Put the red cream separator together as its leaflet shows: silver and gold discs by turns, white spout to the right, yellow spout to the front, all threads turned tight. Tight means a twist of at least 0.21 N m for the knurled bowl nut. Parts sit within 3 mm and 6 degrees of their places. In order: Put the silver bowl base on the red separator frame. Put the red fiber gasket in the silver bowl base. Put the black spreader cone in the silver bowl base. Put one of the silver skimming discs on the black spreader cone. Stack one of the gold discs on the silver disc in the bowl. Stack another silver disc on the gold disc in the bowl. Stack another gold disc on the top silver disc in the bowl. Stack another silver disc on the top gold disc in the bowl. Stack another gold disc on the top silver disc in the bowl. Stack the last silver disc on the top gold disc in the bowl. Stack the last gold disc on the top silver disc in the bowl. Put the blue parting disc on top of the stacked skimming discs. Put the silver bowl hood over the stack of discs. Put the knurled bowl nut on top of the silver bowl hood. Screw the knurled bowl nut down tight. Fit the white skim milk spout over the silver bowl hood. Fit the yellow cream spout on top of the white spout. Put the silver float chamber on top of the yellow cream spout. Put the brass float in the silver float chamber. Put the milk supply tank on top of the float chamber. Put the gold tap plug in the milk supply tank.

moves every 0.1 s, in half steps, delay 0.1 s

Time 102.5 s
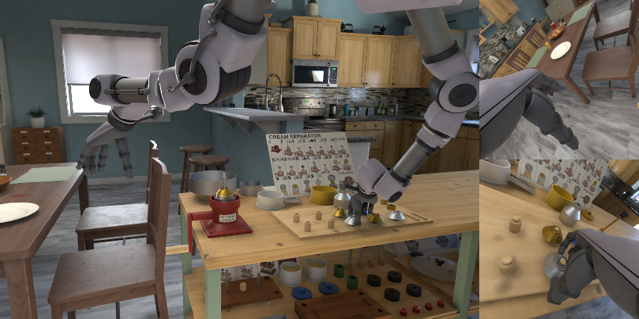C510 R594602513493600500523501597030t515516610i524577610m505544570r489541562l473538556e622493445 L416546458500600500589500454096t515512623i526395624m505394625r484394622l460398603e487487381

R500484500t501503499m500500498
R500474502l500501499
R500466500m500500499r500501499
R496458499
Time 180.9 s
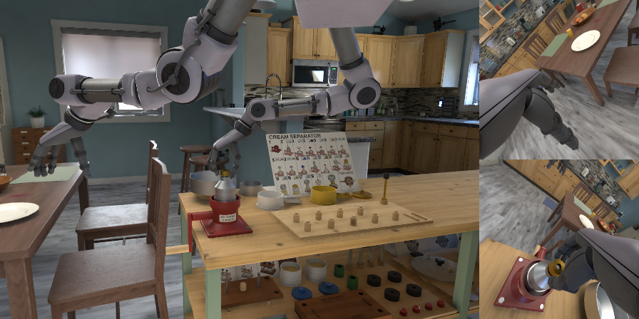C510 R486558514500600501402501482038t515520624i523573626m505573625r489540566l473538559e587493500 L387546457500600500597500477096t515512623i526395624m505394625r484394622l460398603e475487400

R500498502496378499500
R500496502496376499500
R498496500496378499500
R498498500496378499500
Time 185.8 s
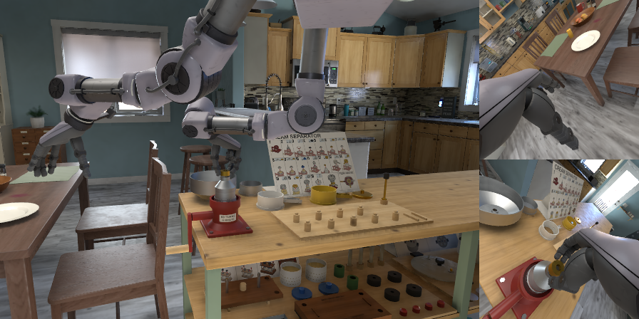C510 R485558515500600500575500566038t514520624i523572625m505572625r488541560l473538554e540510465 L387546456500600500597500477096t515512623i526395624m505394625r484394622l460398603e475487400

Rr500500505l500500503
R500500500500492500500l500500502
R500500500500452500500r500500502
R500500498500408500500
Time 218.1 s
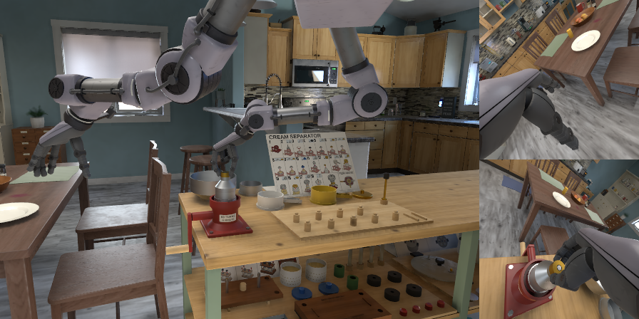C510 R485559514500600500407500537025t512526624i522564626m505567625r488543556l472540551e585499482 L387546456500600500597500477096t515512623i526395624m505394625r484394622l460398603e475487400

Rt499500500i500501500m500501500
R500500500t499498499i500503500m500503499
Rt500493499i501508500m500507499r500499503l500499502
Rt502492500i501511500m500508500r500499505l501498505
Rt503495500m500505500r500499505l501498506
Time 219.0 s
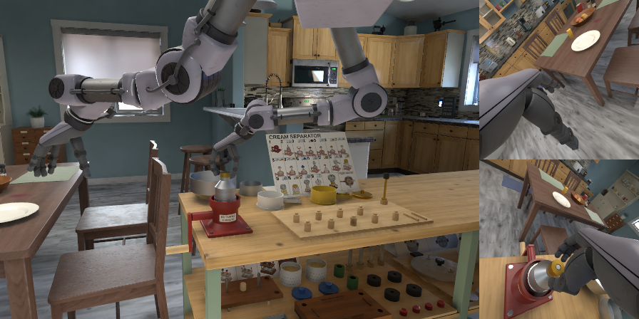C510 R486559514500600500407500537042t514519624i523575625m505575625r489541563l473538558e585499482 L387546456500600500597500477096t515512623i526395624m505394625r484394622l460398603e475487400

Rr500499501
R500496500
R500476500r500500501
R503456506500496500500t500501500i500499500m500499500
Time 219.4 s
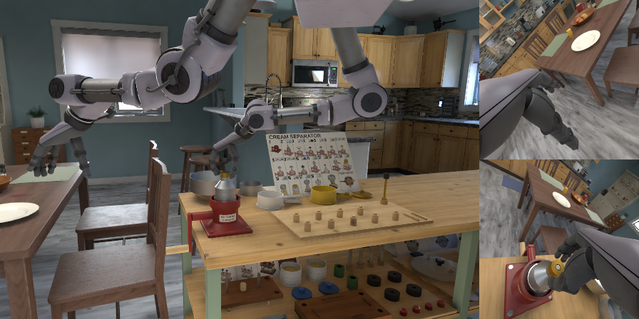C510 R486558514500600500407500537041t515519624i523574625m505575625r489540566l473538559e585499482 L387546456500600500597500477096t515512623i526395624m505394625r484394622l460398603e475487400

R520456530500480496500t500504500i500495500m500496500
R539474556499460494500t500508500i499492500m500492500
R556502576499444492500t500510500i499490500m500490500
R563528583499436490500t500504500i500498500m500499500
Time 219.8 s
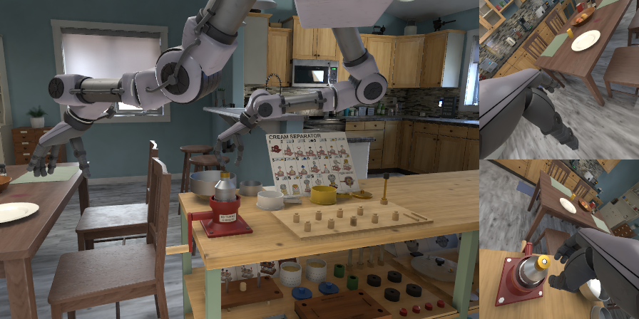C510 R491551521502600500402502519030t515524624i522569625m505569625r489540566l473538559e591489501 L387546457500600500597500477096t515512623i526395624m505394625r484394622l460398603e475487400

R561546585499438490500t502516496i499493498m500493498r500500498l500500498
R555552582499444492500t500499500i500498500m500498500r500499500l500500501
R549552570501450492500t500501501m500496501
R544550563501454494500t500503500i500499500m500499500r500500501l500500501
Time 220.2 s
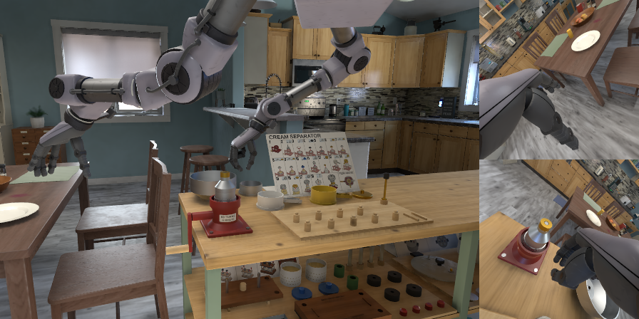C510 R503561538509600502403509477015t516533623i522563625m505564624r489540566l473538559e589465531 L387546457500600500597500477096t515512623i526395624m505394625r484394622l460398603e475487400

R544554561501456494500t502521493i499490497m500491496r500501498l500500498
R544562563503454494500t500499500i500500501m500499500r500501500l500499500
R548576562503452494500t499493502i500503501
R548584564503450494500m500505503l500500501
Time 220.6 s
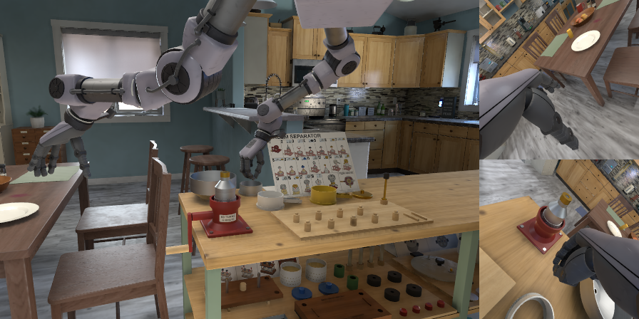C510 R513573551511599508416514448004t516540622i522559625m505559624r489540565l473537559e582467535 L387546457500600500597500477096t515512623i526395624m505394625r484394622l460398603e475487400

R538576550503458496500i500502500
R524558531503472496500
R514534514503486496500
R507512505502494498500
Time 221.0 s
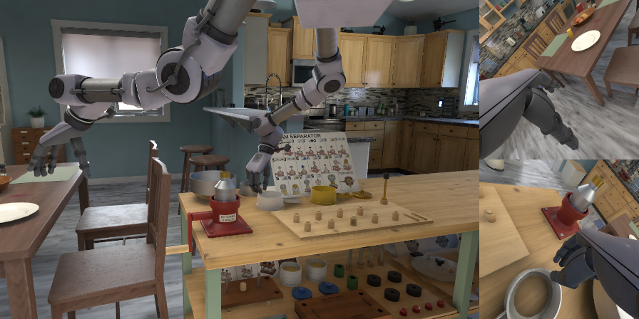C510 R520587560511599512431516429017t515531624i522563625m505563626r489540566l473538559e570481529 L387546456500600500597500477096t515512623i526395624m505394625r484394622l460398603e475487400

hold
R500500502
hold
hold
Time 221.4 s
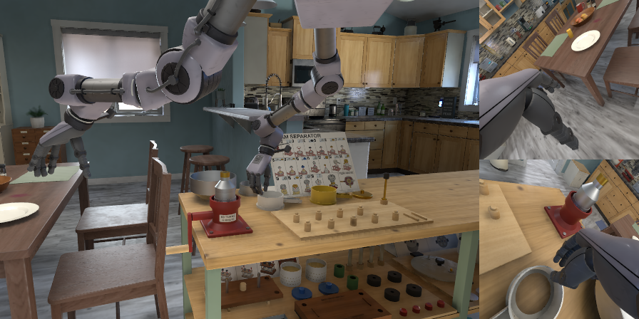C510 R520587561512599513433517428017t515531624i522563625m505563626r489540566l473538559e569483528 L387546456500600500597500477096t515512623i526395624m505394625r484394622l460398603e475487400

R500510500
R500520500
R498536498
R500544498
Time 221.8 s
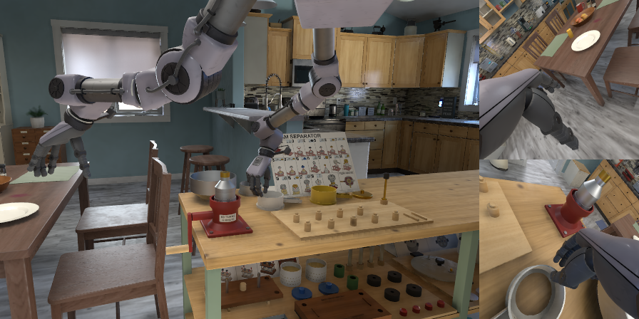C510 R520590561512599513433517428017t515531624i522563625m505563626r489540566l473538559e567485527 L387546456500600500597500477096t515512623i526395624m505394625r484394622l460398603e475487400

R500532498
hold
hold
Rt500502500i500499500m500498500
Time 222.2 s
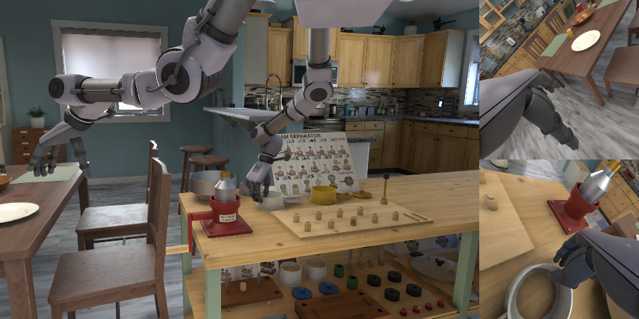C510 R520595560512599513433517428017t515531624i522563625m505563626r489540566l473538559e560489524 L387546457500600500597500477096t515512623i526395624m505394625r484394622l460398603e475487400

Rt500505500i500496500m500494500
Ri500496500
Rt500505500i500495500m500494500
Rt500504500i500495500m500494500
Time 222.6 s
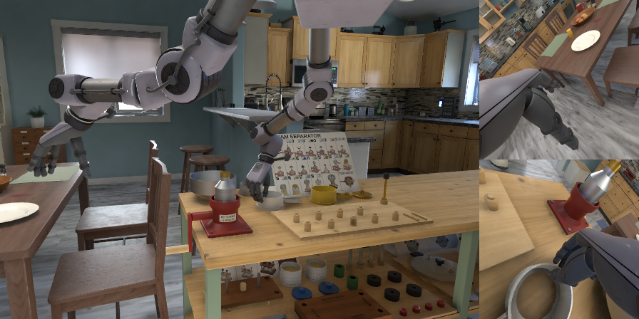C510 R520595560512599513433517428009t515535624i522560625m505558626r489540566l473538559e561489524 L387546457500600500597500477096t515512623i526395624m505394625r484394622l460398603e475487400

Rt500504500i500495500m500494500
Rt500504500i500495500m500495499
Rt501500500i500495500m500499499
Rt501510496i500496498m500494497r500500499l500500499
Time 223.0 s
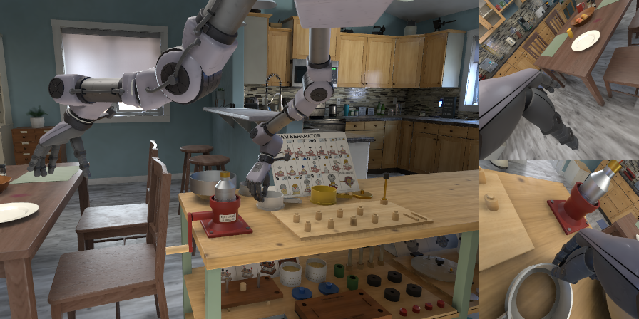C510 R520595560512599513433517428000t515538625i521554625m505553626r489540566l473538559e561489524 L387546456500600500597500477096t515512623i526395624m505394625r484394622l460398603e475487400

Rt502521491i499492496m500489494r500500497l500500497
Rt504530485i499488493m500485491
Rt504528487r500500497
Rm500486492r500500497l500500498
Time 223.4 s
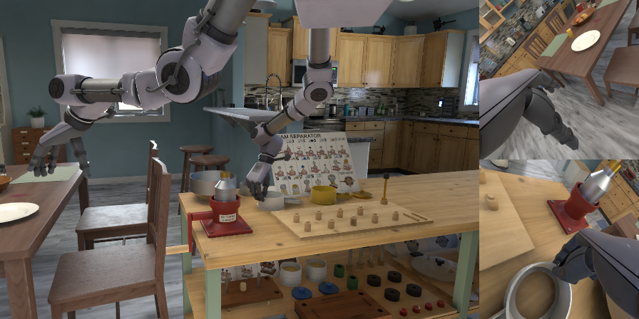C510 R520595560512599513433517428000t515541623i521552624m505552625r489541563l473538557e561489524 L387546456500600500597500477096t515512623i526395624m505394625r484394622l460398603e475487400

Rt503521491i499491496m500489494l500500498
Rr500500497l500500498
Ri499490496r500501497l500501498
Rl500501498
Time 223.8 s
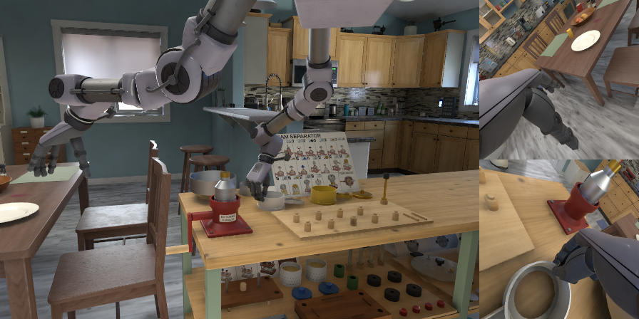C510 R520595560511599513433517428000t515541624i521553624m505552625r489541560l473538554e560489524 L387546456500600500597500477096t515512623i526395624m505394625r484394622l460398603e475487400

R500498500r500501497l500501498
R500488502
R500476502
R500468502502500502500t502521491r500501499l500501499
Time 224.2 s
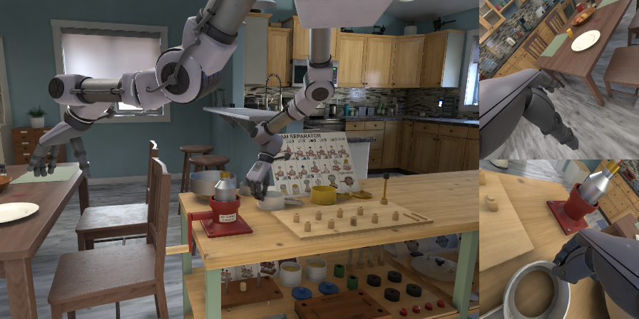C510 R520594560511599513433517428000t515541624i521553625m505552625r488542557l473539552e561488525 L387546456500600500597500477096t515512623i526395624m505394625r484394622l460398603e475487400

R498460498
R488438483t502523490i499489495m500488494l500501499
R474418467t503526488i499487495m500487493
R459408447t503529486i499486494m500485492
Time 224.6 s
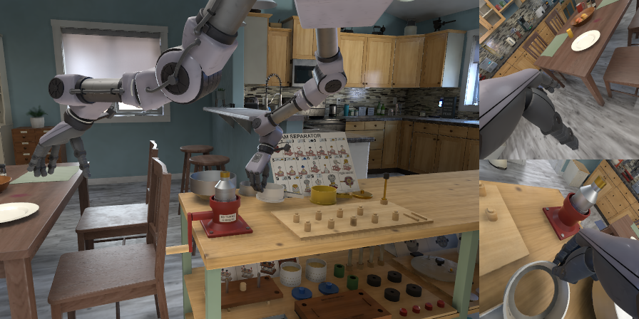C510 R518583558511598514432517428000t515541624i521553625m505552625r488543556l472540551e571481528 L387546456500600500597500477096t515512623i526395624m505394625r484394622l460398603e475487400

R447404430t504530484i499485493m500485491
R442406423
R437410419
R437416417
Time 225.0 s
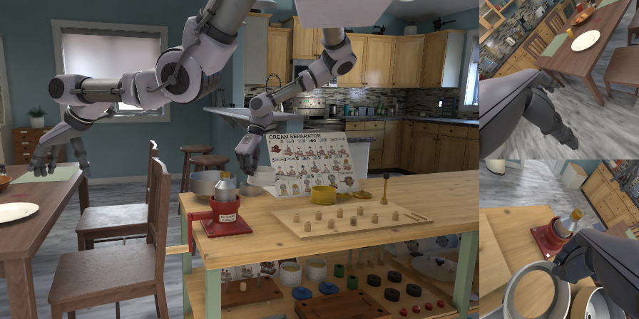C510 R508564544511598514433518428000t515541624i521553625m505551625r488543556l472540551e579466536 L387546456500600500597500477096t515512623i526395624m505394625r484394622l460398603e475487400

R435418413
R432422412
R430428408
R426436405
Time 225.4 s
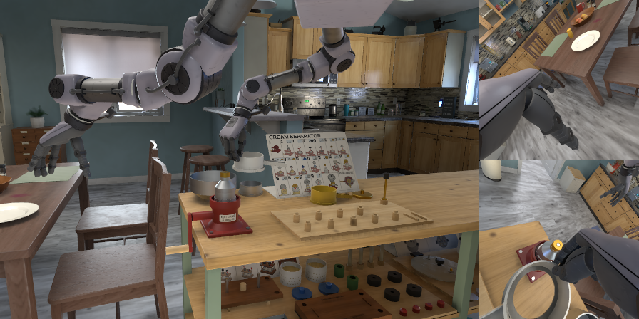C510 R494547527511598514433517428000t515541624i521553625m505551625r488543556l472540551e579464538 L387546457500600500597500477096t515512623i526395624m505394625r484394622l460398603e475487400

R426446405
R433472416
R447502430
R468536456
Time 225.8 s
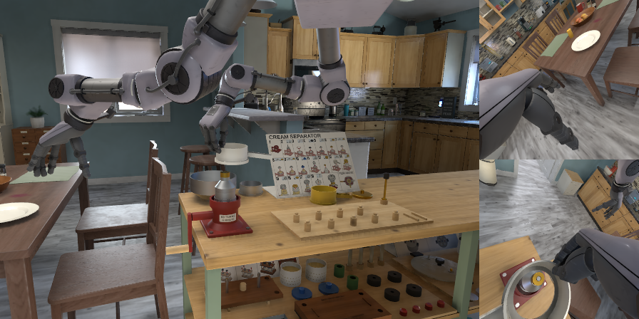C510 R480539509510599513432517428000t515541623i521553625m505551625r488543556l472540551e571490518 L387546457500600500597500477096t515512623i526395624m505394625r484394622l460398603e475487400

R488560483
R500564500
R500550500
R500526500
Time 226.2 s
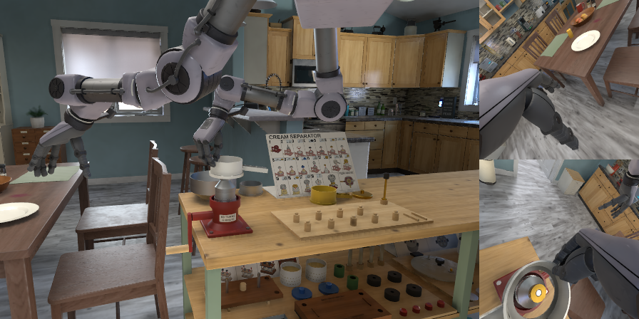C510 R477550505511599513432517428000t515541623i521553625m505551625r488543556l472540551e564502500 L387546456500600500597500477096t515512623i526395624m505394625r484394622l460398603e475487400

hold
hold
hold
R500502500498486498500
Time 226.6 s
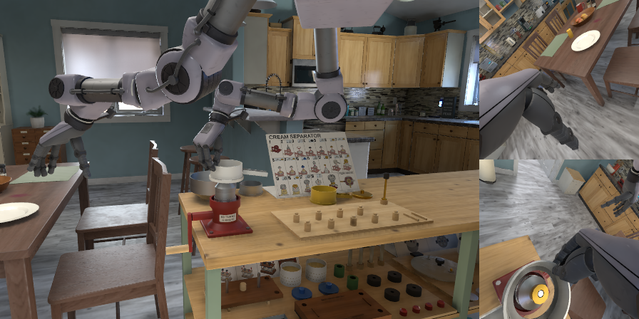C510 R477552505511599513433517428000t515541623i521553625m505551625r488543556l472540551e564503498 L387546456500600500597500477096t515512623i526395624m505394625r484394622l460398603e475487400

R500510502496472497500
R499522504496476497500
R498534502
R502542500
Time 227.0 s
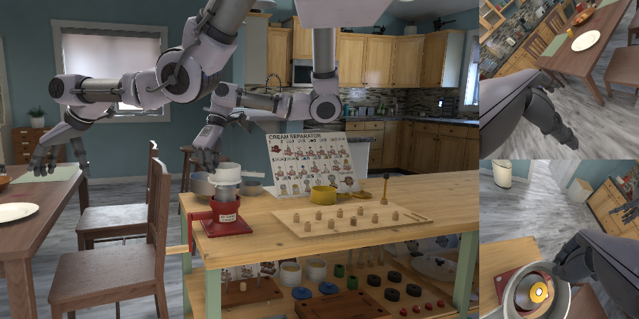C510 R477555505510599512443516419000t515541623i521553625m505551625r488543556l472540551e561503500 L387546457500600500597500477096t515512623i526395624m505394625r484394622l460398603e475487400

R502544500
R500544500
R498542500
R498540500
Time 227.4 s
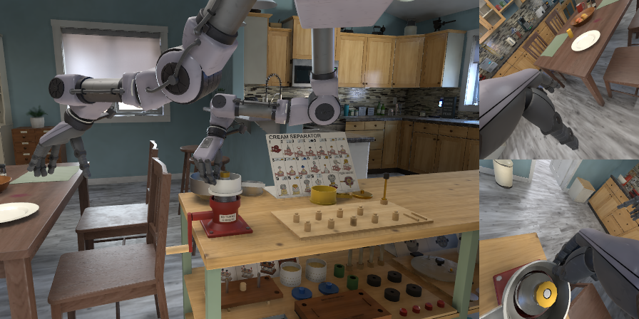C510 R477565505511599512443516419000t515541623i521553625m505551625r488543556l472540551e559505496 L387546456500600500597500477096t515512623i526395624m505394625r484394622l460398603e475487400

R500536500t503529485
R502522500
R500508498
hold
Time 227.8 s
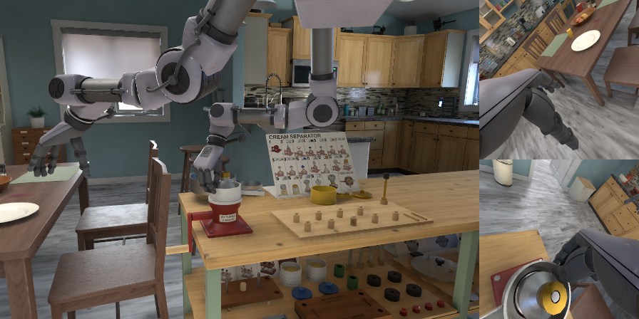C510 R477571505511599512443516419000t515541624i521553625m505551625r488543556l472540551e557506494 L387546456500600500597500477096t515512623i526395624m505394625r484394622l460398603e475487400

hold
Rt502523490i499489495m500489494
Rt500508497i500496498m500496498
Rt500499500i500501500m500501500
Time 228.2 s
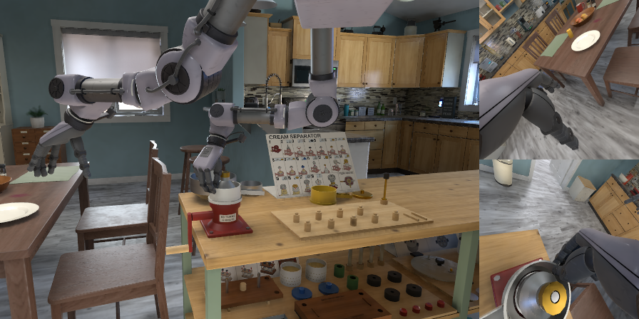C510 R477571505511599512443516419000t515541624i521553625m505551625r488543556l472540551e557506493 L387546457500600500597500477096t515512623i526395624m505394625r484394622l460398603e475487400

hold
Ri500501500m500501500
Rt500500499i500501500m500501500
Rt500498500i500503500m500503500
Rt500494500i501507500m500509500r500499503l500499502
Rt500493501r500498506l500498505
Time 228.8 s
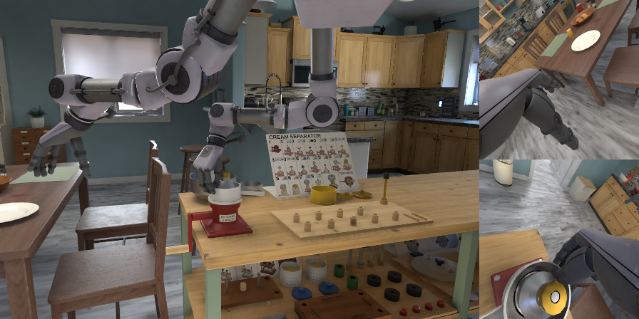C510 R477571505511599512443516419003t515538624i521556625m505555625r488543556l472540551e557506493 L387546456500600500597500477096t515512623i526395624m505394625r484394622l460398603e475487400

Rt500493501i500503501m500505500r500497507l501498506
Rt500493501r500499506l500499505
Rr500500504l500500503
Rt500493501r500500503l500500502
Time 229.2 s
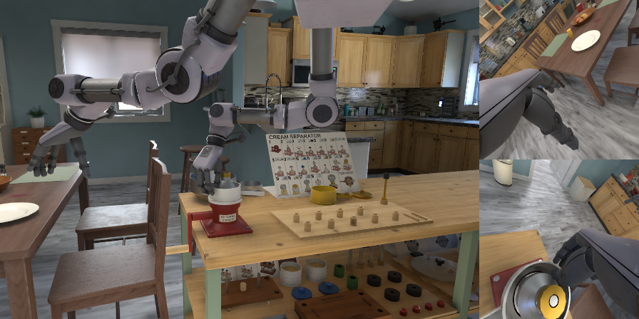C510 R477571505511599512443516419012t515535624i522561626m505561625r489540564l473538558e557506493 L387546456500600500597500477096t515512623i526395624m505394625r484394622l460398603e475487400

R500500500
R500498498t499493501
R500492498l500500501
R500482500t499495501
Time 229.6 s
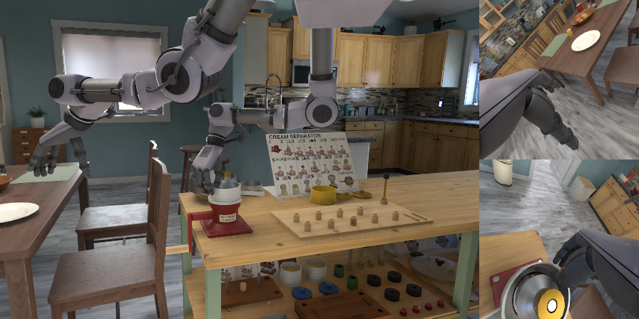C510 R476570504511599512443516419015t515531624i522560626m505561625r489540566l473538559e557506493 L387546456500600500597500477096t515512623i526395624m505394625r484394622l460398603e475487400

R500470500
R500462500t500498501
R500474500t500502500
Rt501505500
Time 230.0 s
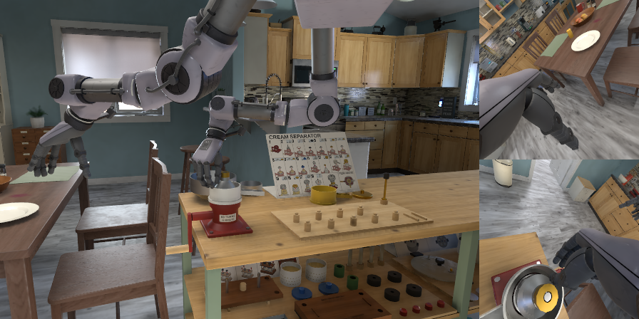C510 R476564504511599512443516419019t514527625i522560626m505561625r489540566l473538560e558505494 L387546457500600500597500477096t515512623i526395624m505394625r484394622l460398603e475487400

hold
hold
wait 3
R500500498
hold
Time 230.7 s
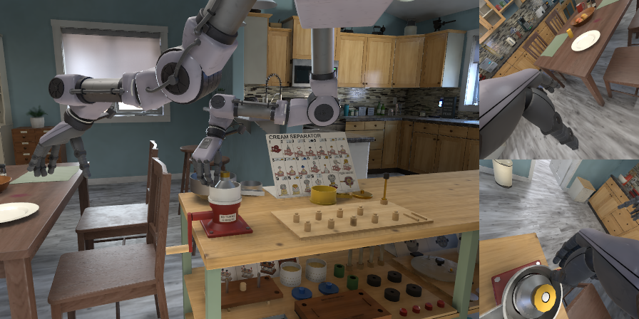C510 R476564504511599512443516419014t515532625i522560626m505561625r489540566l473538560e558505495 L387546456500600500597500477096t515512623i526395624m505394625r484394622l460398603e475487400

hold
hold
R500482500
R497466504500498500500t500499500i500502500m500501500
R480462533500488500500t500498500
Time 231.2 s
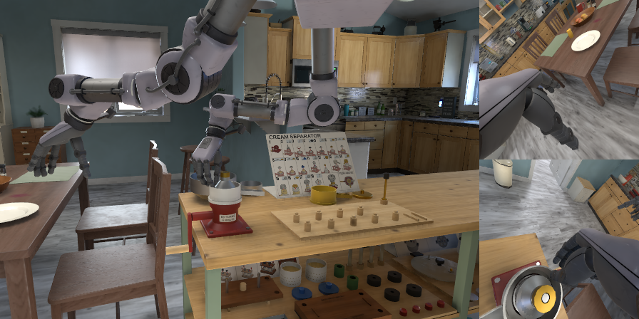C510 R476564504511599512443516419014t515532625i522560626m505561625r489540566l473538560e558505495 L387546456500600500597500477096t515512623i526395624m505394625r484394622l460398603e475487400

R462470565498476500500
R454480599498466500500m500501500
R460488614498462500500
R477496622498460502500
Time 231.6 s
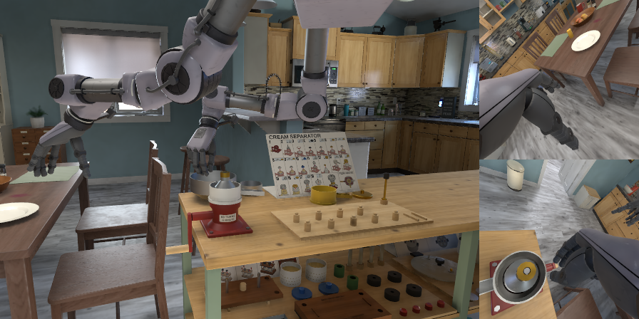C510 R470556516509599513456515412017t515531625i522562626m505562625r489540566l473538560e550502507 L387546457500600500597500477096t515512623i526395624m505394625r484394622l460398603e475487400

R496498628498460502500
R526502624500466500500
R549504619500470500500
R573504602500480502500
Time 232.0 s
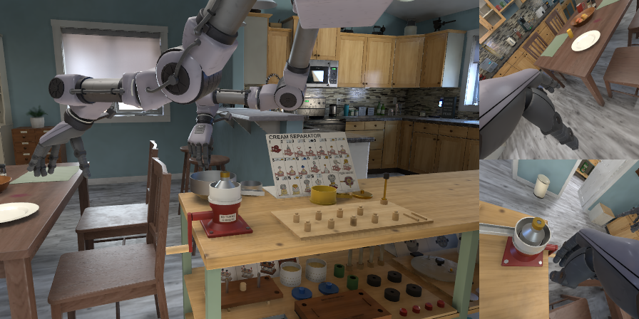C510 R469556541504599513481514403017t515531625i522562626m505563625r489540566l473538560e537493521 L387546456500600500597500477096t515512623i526395624m505394625r484394622l460398603e475487400

R590504589500486502500
R604506578500494500500
R609506565498500500500
R616504554498506500500
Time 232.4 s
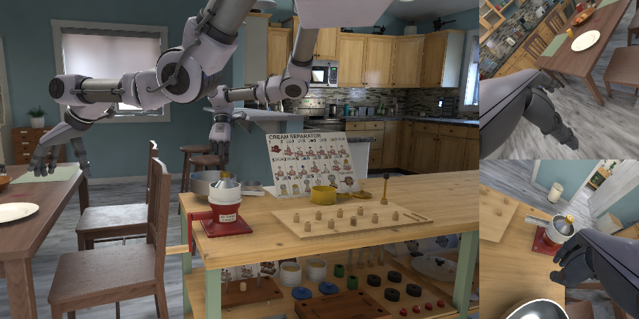C510 R487557561502599513492513401017t515531625i522562626m505563625r489540566l473538560e545484532 L387546457500600500597500477096t515512623i526395624m505394625r484394622l460398603e475487400

R625502549498508500500
R628502540500512500500
R625504531500514500500
R628504524498516500500
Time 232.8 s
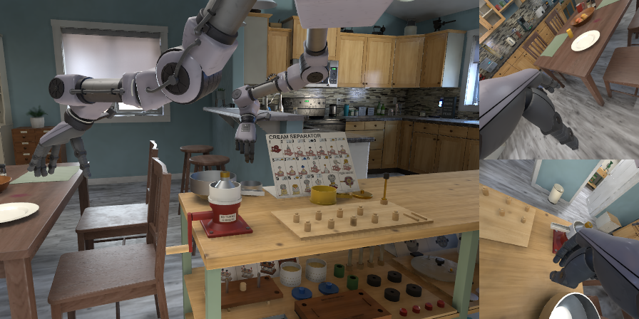C510 R511558570502599512486512402017t515530625i522562626m505563625r489540566l473538560e562470541 L387546457500600500597500477096t515512623i526395624m505394625r484394622l460398603e475487400

R626502520498516500500
R627502518498518500500
R631502514498520500500
R630504508498520500500
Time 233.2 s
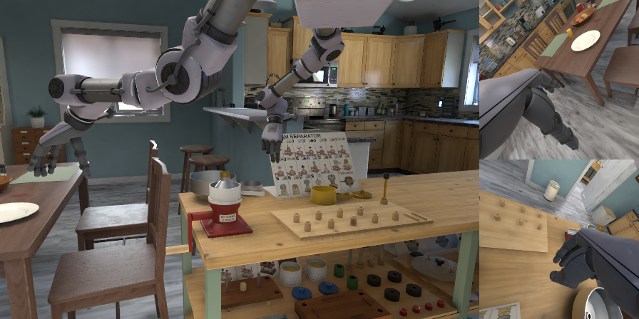C510 R538559575503599511475512404017t515530625i522562626m505563625r489540566l473538560e572452546 L387546457500600500597500477096t515512623i526395624m505394625r484394622l460398603e475487400

R628504504498520500500
R627504500498520500500
R621506499498520500500
R598508498500516500500
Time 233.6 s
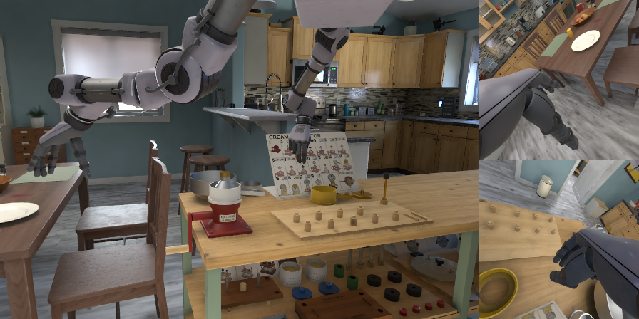C510 R565559576504599510461511409017t515530625i522562626m505563625r489540566l473538560e577445547 L387546456500600500597500477096t515512623i526395624m505394625r484394622l460398603e475487400

R570508495500512500500
R536506497
hold
R500500500
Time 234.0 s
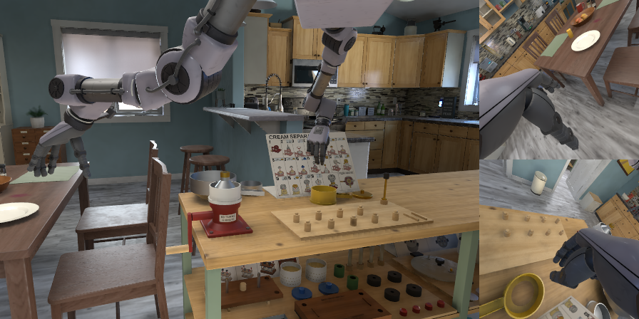C510 R580561575504599510453511413017t515530625i522562626m505563625r489540566l473538560e582448544 L387546456500600500597500477096t515512623i526395624m505394625r484394622l460398603e475487400

hold
R500500500
R500510500e500510500 L500508500e500508500
R500524500e500524500 L500522500e500524500
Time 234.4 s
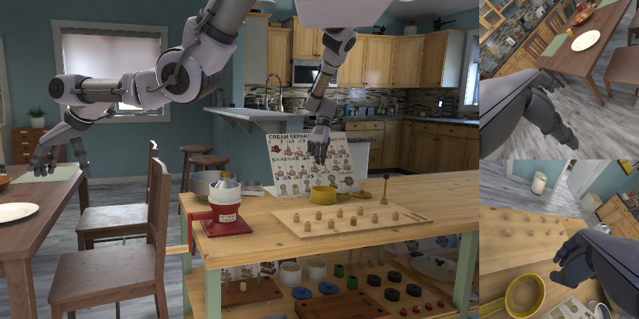C510 R580561575505599510453511412017t515530625i522562626m505563625r489540566l473538560e582448544 L387546456500600500597500477096t515512623i526395624m505394625r484394622l460398603e475487400

R500538498e500540500 L500540500e500538500
R500552500e501556496 L500552500e498544498
R500556500e501562494 L500554500e498544498
R500552500e501556496 L500550498e498544498
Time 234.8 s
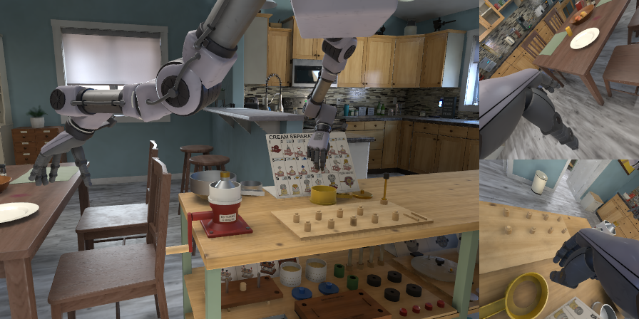C510 R580568575505599509453510412017t515530625i522562626m505563625r489540566l473538560e582456543 L387553457500600500597500477096t515512623i526395624m505394625r484394622l460398603e475494400

R500542500e500544500 L500544500e500542500
R500540502e500542500 L500542500e500542500
R500540500e500542500 L500542500e500542500
R500540500e500540500 L500540500e500542500
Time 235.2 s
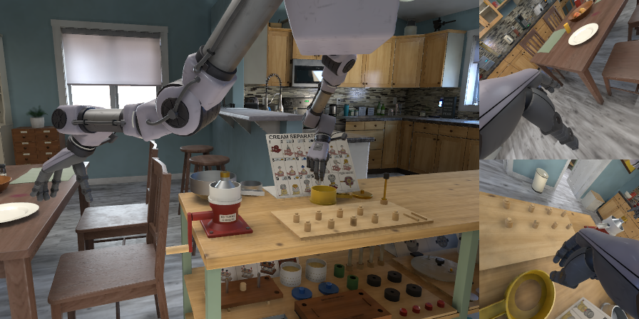C510 R580578575505599509453511412017t515530625i522562626m505563625r489540566l473538560e582467543 L387563456500600500597500477096t515512623i526395624m505394625r484394622l460398603e474502400

R500536500e499536504 L500536500e500542502
R500528500e497522508 L500526502e504544501
R500514500 L500514502e504528501
hold
